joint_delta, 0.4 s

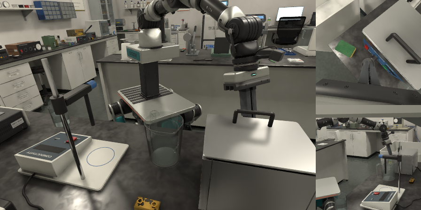R joints 4 70 -2 44 3 48 -1, 781 -63 120, 29 -2 -96, -9 -100 0, 4. Torso joints 277. Camera 1054 -517 433, -79 42 -45, 49 87 -5

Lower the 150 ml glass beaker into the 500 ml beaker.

R501511500499500491499503
